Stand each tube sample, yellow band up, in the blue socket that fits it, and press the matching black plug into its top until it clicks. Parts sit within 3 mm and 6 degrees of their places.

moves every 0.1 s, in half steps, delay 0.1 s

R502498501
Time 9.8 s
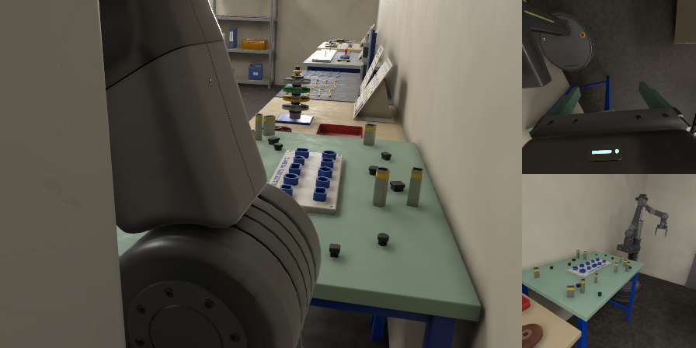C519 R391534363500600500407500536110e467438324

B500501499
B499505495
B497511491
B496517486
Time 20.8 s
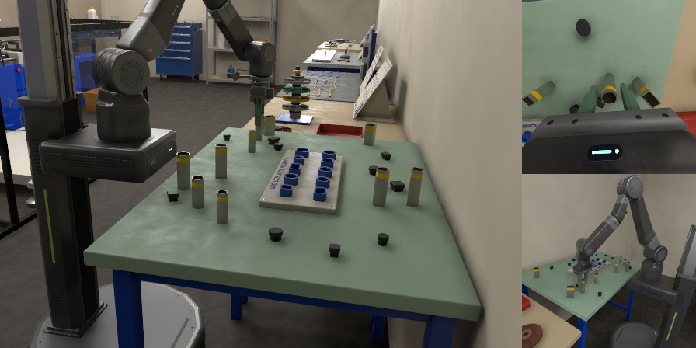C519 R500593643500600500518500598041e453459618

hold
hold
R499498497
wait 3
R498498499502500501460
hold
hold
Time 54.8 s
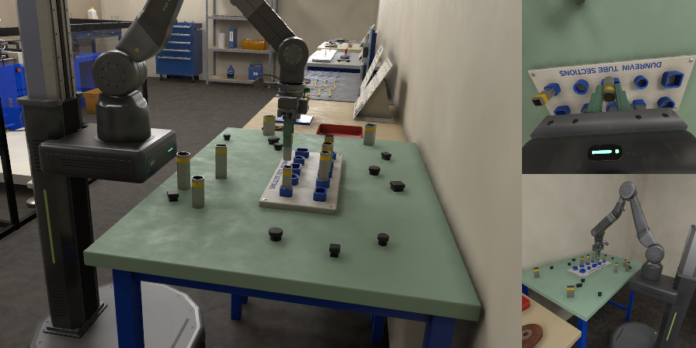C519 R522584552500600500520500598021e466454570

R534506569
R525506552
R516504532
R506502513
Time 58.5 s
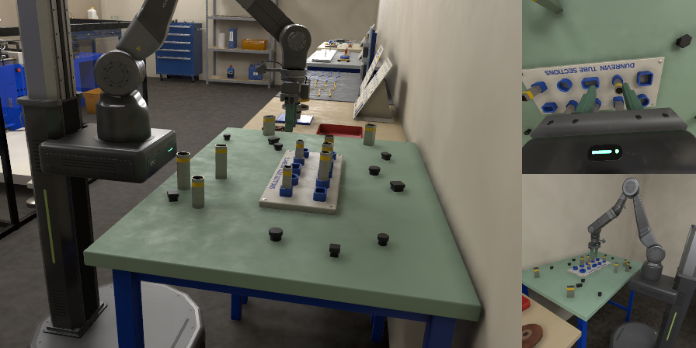C519 R519576560501600500520500598048e458449573

R403500446
R403498446
R405498447
R405500447
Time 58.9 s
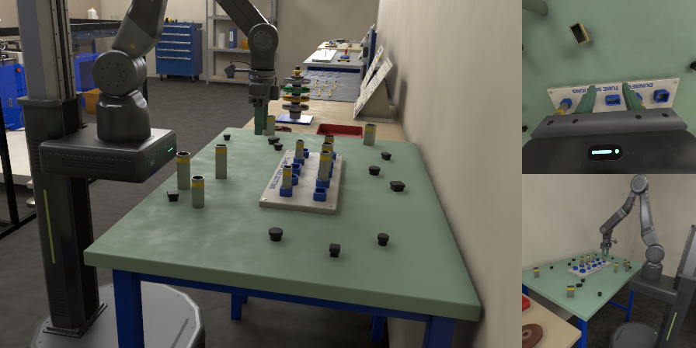C519 R496576547501600501520499598048e444442566

R405500447
R404500449
R404502449
R405506447
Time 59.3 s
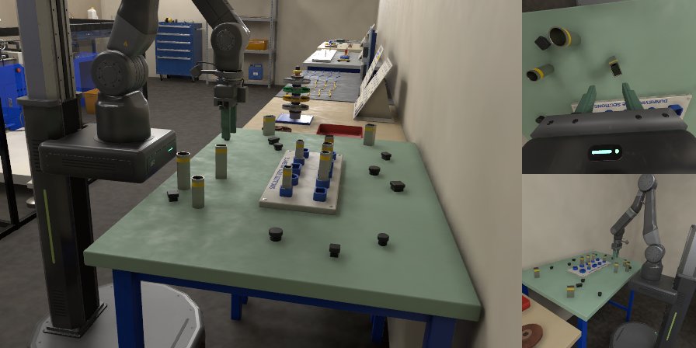C519 R478576537501600501520499598048e436439563

R410510449
R421514455
R438516466
R457516477
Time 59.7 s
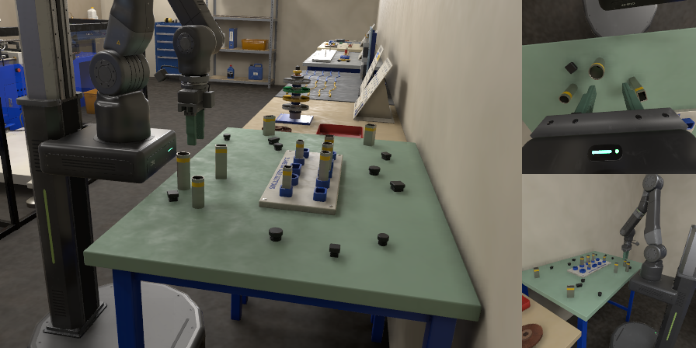C519 R459578526501600501520499598048e430438558

R479510488
hold
hold
hold
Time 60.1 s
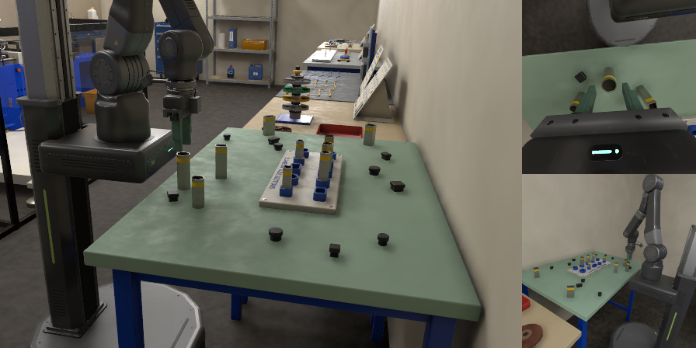C519 R454581523500600500520499598048e430439555

hold
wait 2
R501500503
hold
hold
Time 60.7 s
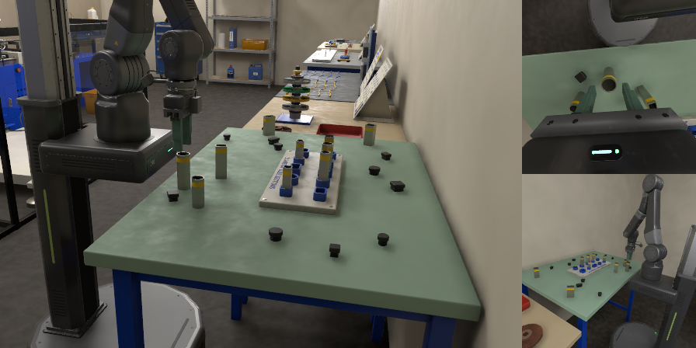C519 R454581523500600500520500598048e430439555

hold
R500528500
R500552500
R501556498
